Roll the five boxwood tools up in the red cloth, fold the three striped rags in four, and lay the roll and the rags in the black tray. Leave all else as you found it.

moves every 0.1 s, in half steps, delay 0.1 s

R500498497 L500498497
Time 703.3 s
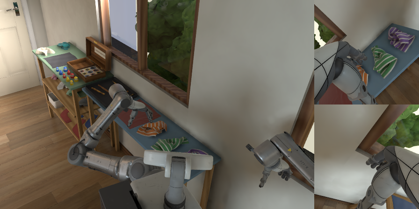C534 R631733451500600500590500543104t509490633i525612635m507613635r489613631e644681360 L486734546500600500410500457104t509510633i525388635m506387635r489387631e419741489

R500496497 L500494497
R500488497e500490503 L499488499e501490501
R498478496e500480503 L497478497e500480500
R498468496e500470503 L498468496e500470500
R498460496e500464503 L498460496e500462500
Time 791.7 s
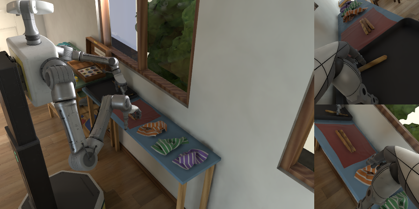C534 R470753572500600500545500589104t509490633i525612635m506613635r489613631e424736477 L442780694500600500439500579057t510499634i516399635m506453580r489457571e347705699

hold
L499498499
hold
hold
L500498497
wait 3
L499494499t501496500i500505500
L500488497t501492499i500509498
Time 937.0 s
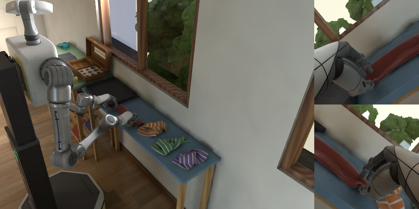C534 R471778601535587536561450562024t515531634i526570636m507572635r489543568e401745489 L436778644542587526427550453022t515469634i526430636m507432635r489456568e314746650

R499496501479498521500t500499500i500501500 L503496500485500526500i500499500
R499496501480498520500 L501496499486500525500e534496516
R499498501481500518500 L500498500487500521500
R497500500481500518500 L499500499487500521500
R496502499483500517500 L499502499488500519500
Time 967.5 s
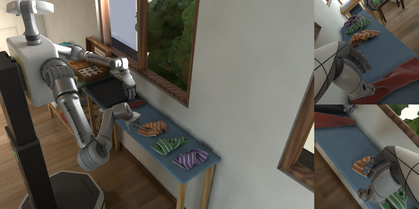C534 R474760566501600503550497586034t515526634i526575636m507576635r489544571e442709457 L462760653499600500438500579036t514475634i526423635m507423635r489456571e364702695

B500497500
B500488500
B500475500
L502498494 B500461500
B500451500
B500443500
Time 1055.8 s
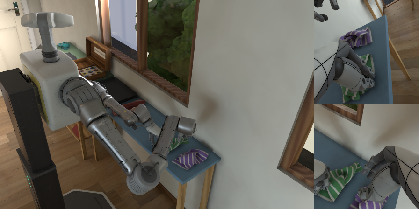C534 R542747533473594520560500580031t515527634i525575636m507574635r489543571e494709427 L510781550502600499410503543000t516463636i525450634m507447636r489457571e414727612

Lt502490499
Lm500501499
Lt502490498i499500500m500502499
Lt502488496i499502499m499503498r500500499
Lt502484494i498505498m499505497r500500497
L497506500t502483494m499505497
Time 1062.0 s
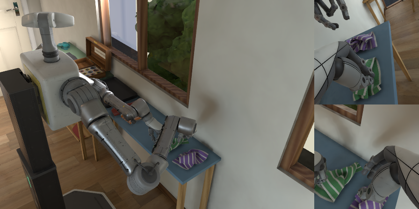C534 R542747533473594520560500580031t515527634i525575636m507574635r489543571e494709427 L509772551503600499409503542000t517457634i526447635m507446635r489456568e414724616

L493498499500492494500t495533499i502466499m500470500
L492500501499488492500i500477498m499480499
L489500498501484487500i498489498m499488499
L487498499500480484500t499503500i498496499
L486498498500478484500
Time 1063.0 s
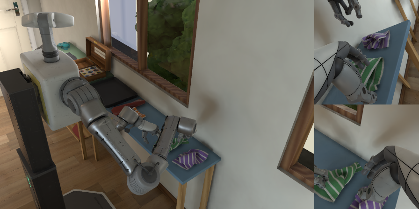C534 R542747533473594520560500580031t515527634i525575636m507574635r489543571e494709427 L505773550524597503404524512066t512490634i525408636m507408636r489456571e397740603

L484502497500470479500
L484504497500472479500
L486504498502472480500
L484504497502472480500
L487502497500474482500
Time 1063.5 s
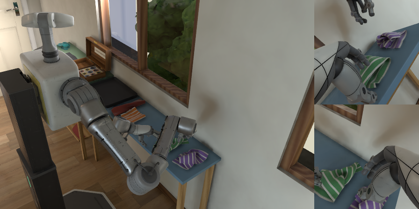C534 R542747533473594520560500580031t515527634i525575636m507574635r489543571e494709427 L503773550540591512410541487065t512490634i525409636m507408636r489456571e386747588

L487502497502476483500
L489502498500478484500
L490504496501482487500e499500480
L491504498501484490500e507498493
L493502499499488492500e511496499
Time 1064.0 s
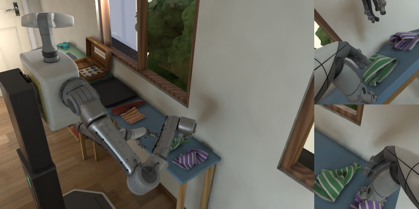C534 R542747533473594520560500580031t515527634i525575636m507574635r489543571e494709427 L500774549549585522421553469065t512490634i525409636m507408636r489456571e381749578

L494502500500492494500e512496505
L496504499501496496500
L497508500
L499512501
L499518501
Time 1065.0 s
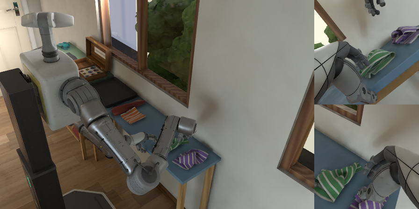C534 R542747533473594520560500580031t515527634i525575636m507574635r489543571e494709427 L500782550552582526426558465065t512490634i525409636m507408636r489456571e384749579

L500518503
L502514504
L502514504
L503512503
L503508503
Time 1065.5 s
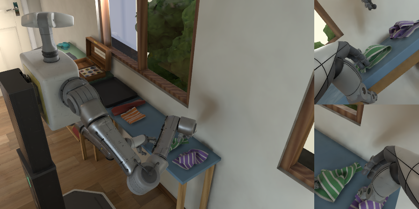C534 R542747533473594520560500580031t515527634i525575636m507574635r489543571e494709427 L501787550552582525426557465065t512490634i525409636m507408636r489456571e385748579

hold
L500502503m500501500
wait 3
L496502502i501500499
L494502500
L494502498500498500500e506498502
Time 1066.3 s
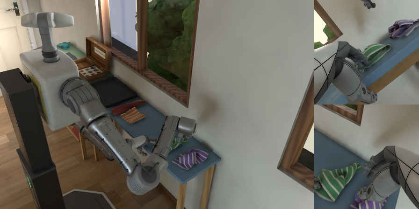C534 R542747533473594520560500580031t515527634i525575636m507574635r489543571e494709427 L501788551552582525426558465066t512490634i525408635m507408635r489456571e386748579

L491502495500498497500i500501500m500503500e510498506
L490502494501498496500e509498508
L487502494503498497500e507498504
L485502492503498497500i500502500m500504499e504498498
L484502491501498496500i499502501e500500494
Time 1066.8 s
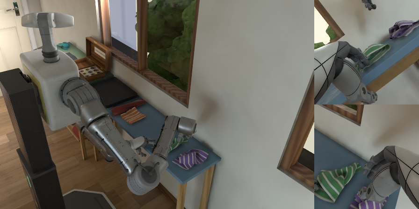C534 R542747533473594520560500580031t515527634i525575636m507574635r489543571e494709427 L500788549554580527429560464067t512490634i526408635m507407636r489456571e387748581

L484502488501496496500e501500496
L482502490502496494500m500503500e507498498
L482502490502498494500e508498499
L484504488504498496500i500502500e508498499
L485504490503498497500e510498498
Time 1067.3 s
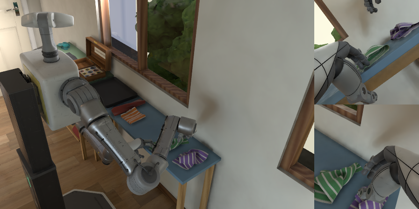C534 R542747533473594520560500580031t515527634i525575636m507574635r489543571e494709427 L496789547557576530433565464065t512490634i525408636m507409635r489456571e387748581

L485502490501496496500e508498497
L484502491501496496500e508496497
L485502492503498497500e510496498
L490502494503498497500
L491502495
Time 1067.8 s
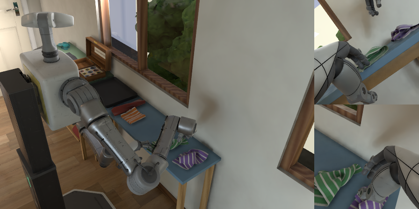C534 R542747533473594520560500580031t515527634i525575636m507574635r489543571e494708427 L493789544559573534436568464066t512490634i525408636m507408635r489456571e389747580

L493502496
L493502499500500500500m500503500
Li500503499
Lm500503501
hold
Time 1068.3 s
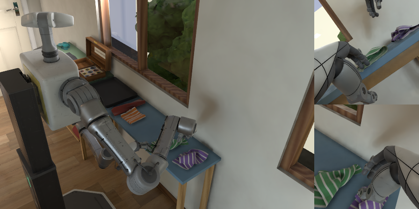C534 R542747533473594520560500580031t515527634i525575636m507574635r489543571e494709427 L492789543560572534438569464066t512490634i525409635m507408635r489456571e389747580

hold
Li501501500
Lt500498500i500503501m500504500
L499498501t501495500i500506500m500506499
L500496503t501495500i500506500
L502496504t501495500i500505500m500506499
L502494504t501496500i500505500m500505500
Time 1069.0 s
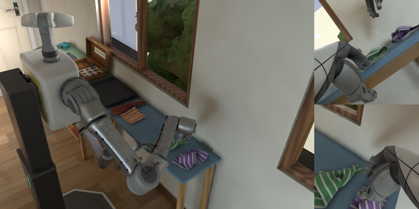C534 R542747533473594520560500580031t515527634i525575636m507574635r489543571e494709427 L492789543560572534437569464057t513486634i526412635m507411635r489456571e389747580

L502492504t501496500i500505500m500505500
L502492504t501496500i500505500m500505500
L503492503i500505500m500505500
L503492503t501497500i500505500m500505500
L503492503t501497500i500504500m500505500
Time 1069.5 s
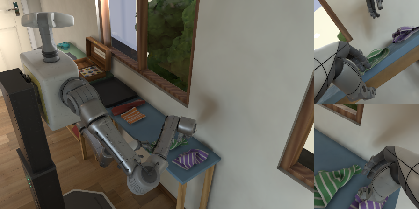C534 R542747533473594520560500580031t515527634i525575636m507574635r489543571e494709427 L494787544560572534437569464045t514480634i526420635m507419635r489456571e390747580

L502492504t501496500i500504500m500505500
L502492504i500504500m500505500
L500492503t501497500i500504500m500505500
L501490501t500497500i500504500m500505500
L503490503t501497500i500504500m500505500
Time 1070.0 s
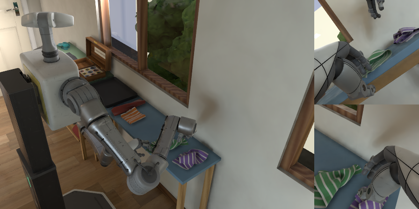C534 R542747533473594520560500580031t515527634i525575636m507574635r489543571e494708427 L494786545560572534437569464033t514476634i526426635m507427635r489456571e390747581

L503492503t501497500i500504500m500505500
L502492504t501496500i500504500m500505500
L500492503i500504500m500505500e512496505
L501492501t501497500i500504500m500505500e516494509
L503492503t501497500i500504500m500505500e519494509
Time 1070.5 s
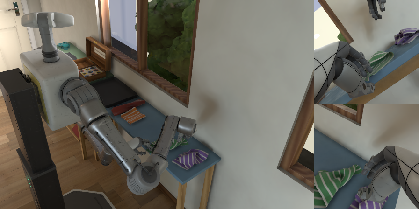C534 R542747533473594520560500580031t515527634i525575636m507574635r489543571e494708427 L496784546560572534437569464021t515471634i526432635m507435635r489456571e391746582

L503490503t501496500i500505500m500505500e518494510
L501490501i500505500m500505500e513496506
L500492503t501496500i500505500m500505500
L500494503i500505500m500505500
Lt501496501i500505500m500505500
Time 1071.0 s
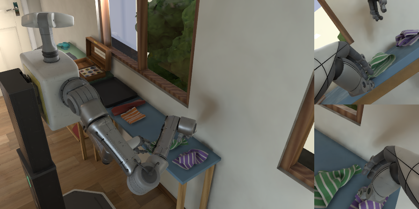C534 R542747533473594520560500580031t515527634i525575636m507574635r489543571e494709427 L497782546560572534437569464008t516466634i526440635m507442635r489456571e394745585

Lt501497501i500505500m500505500
Lt501496500i499505500m500505500
Lt501494500i499505499
Lt501494500i500505499
Lt501494500i500503499
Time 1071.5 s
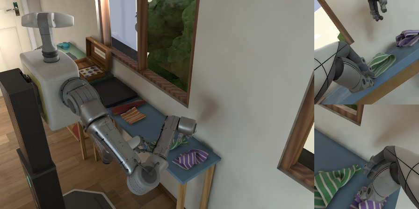C534 R542747533473594520560500580031t515527634i525575636m507574635r489543571e494709427 L497782546560572534437569464000t517461635i525447635m507448636r489456571e394745585

Lt501492499
Lt501494499i499501500
Lt501491497i499502499m499504497
Lt502488496i498505498m499506496r500500497
Lt502486495i498505498m499507496
L499496501t502486496r500500497
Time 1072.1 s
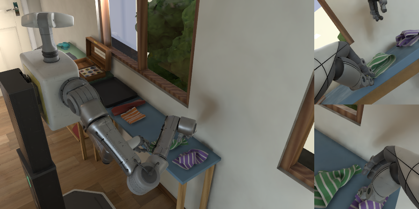C534 R542747533473594520560500580031t515527634i525575636m507574635r489543571e494709427 L497782546560572534437569464000t517460635i526448635m507448636r489456570e394745585

L499492501t502485495r500500497
L500484503499500501500t502484495i499505498m499506497r500500497
L500476506498502506500t502483495r500500497
L502472510496502507500t502483495r500499497
L504470511496502507500t502483495r500499497
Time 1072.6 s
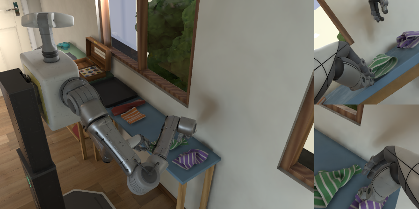C534 R542747533473594520560500580031t515527634i525575636m507574635r489543571e494709427 L497779547559574533436567464000t517459635i526449635m507449636r489456565e394745586

L504468511496502507500t502484494i498505498r500499497
L505466512496502507500t502483494
L507466517495502509500t502483494r500499498
L507464519495504509500t502483495e510492525
L505466518496504507500t502483495r500499499
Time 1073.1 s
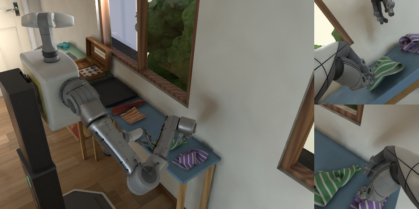C534 R542747533473594520560500580031t515527634i525575636m507574635r489543571e494709427 L499771550553579529430561462000t517459635i526449635m507449636r489455561e393745590

L505472515498502506500t502483495
L502484510498502506500t502483494
Lt502483494
L497496500500500500500t502484494
Lt502483495
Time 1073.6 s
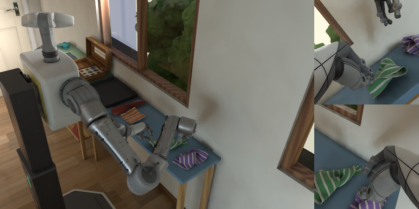C534 R542747533473594520560500580031t515527634i525575636m507574635r489543571e494709427 L500766553549583525426555463000t517459636i526449635m507449636r489454560e395743594

Lt502483495
Lt502483495
L499494504t502484495
L499486510499500501500t502484495
L503474518496502504500t502483495
L504462525496504507500t502483495
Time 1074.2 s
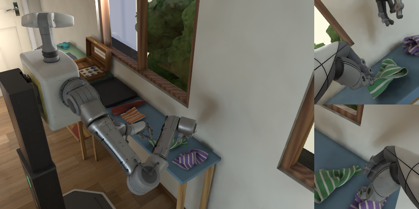C534 R542747533473594520560500580031t515527634i525575636m507574635r489543571e494709427 L500764554549584525425555462000t517459636i526449635m507449636r489454560e395743595

L506450532498504509500t502483495e513488530
L507444538496504510500t502483495e516484533
L507440541495504512500t502483494e516482533
L507438541494504510500t502483494e517482532
L505440542495504509500t502483494e520482531
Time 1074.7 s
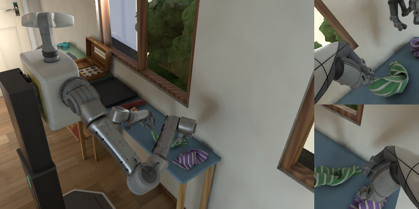C534 R542747533473594520560500580031t515527634i525575636m507574635r489543571e494708427 L502751563542589519419546464000t517458636i526448635m507448636r489454560e397740602

L504444541496504510500t502483494e522480530
L504446538498504509500t502483495e520478529
L502450540498504509500t502483495e519478530
R496498502 L503452542498504509500t502483495e517478532
R495498503 L501452544496506510500t502483494e518476534
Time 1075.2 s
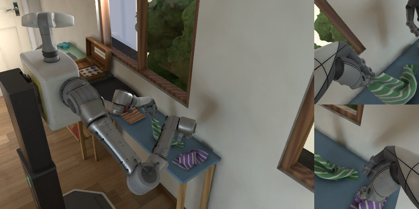C534 R542748533473594520560500580031t515527634i525575636m507574635r489543571e494709427 L503738573535593514414538465000t517458636i526448635m507448636r489454560e401735611

R492498506 L501452544496506510500t502484494e516472536
R488498511 L501454544498506509500t502484494
R487496515 L501454541498504509500t502483495
R485496516 L498454538496504507500t502483495
R484498518 L498456533498504506500t502483495
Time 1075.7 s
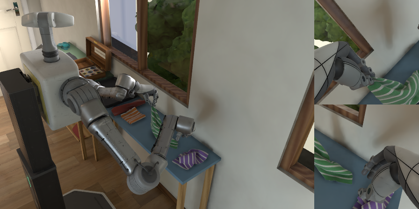C534 R540747535473594520560500580031t515527634i525575636m507574635r489543571e494710428 L504726584527596510409529469000t517458636i526448635m507448636r489454560e405728619

R481498521 L498458530499502504500t502484494
R480498522 L497460521499502504500t502484494
R480498522 L495460517499500504500t502484494
R481498521 L495458514499500504500t502483495e524474516
R481498521 L495456514499500504500t502483495
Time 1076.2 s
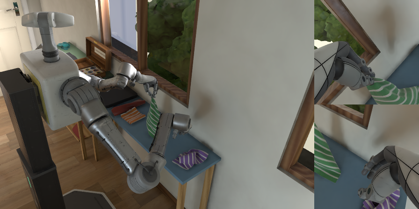C534 R536747541473594520560500580031t515527634i525575636m507574635r489543571e494712431 L503716591523597508408525470000t517459635i526448635m507449636r489454560e409723624

R483498519 L495458514t502483495
R483496519 L495460514500500503500t502484495
R483496517 L495462512500500503500t502484494
R485498514 L495468509t502484494
R489500509 L496476504499500501500t502484495
